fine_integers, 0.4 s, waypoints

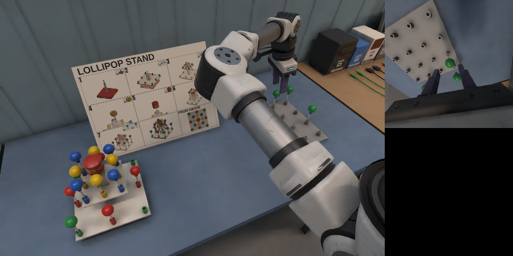R 675 -414 120, -8 -16 -98, 90 -44 0, 45. Base. Camera 299 259 636, 56 -42 -72, -61 -79 -2
67522,-41422,11989,25760,16126,-2254,4471,0,0,0

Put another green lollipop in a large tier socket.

67534,-41425,8955,25744,16125,-2256,4169,-11,1,-2
